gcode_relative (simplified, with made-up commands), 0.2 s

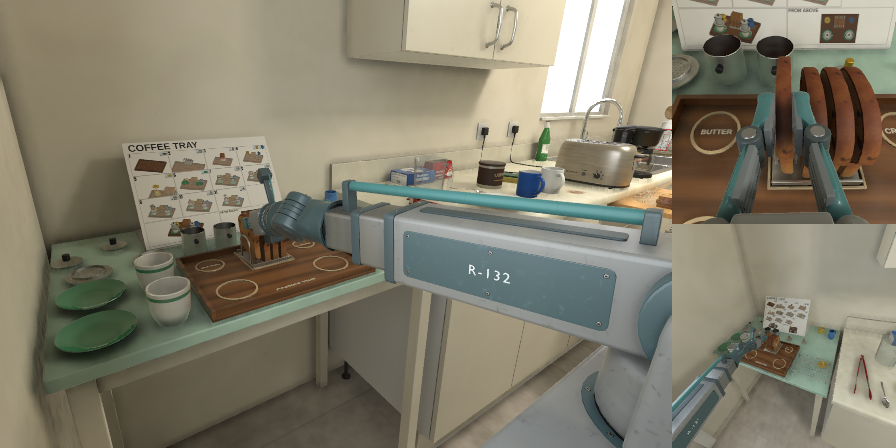R 799 109 118, 95 -2 -31, -1 -100 4, 12. Base. Camera 20 427 398, 77 -55 -33, -58 -82 1

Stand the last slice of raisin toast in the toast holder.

G91 G1 X-0.1 Y0.4 Z-6.5 A0.0 B0.0 C0.0 S10.1
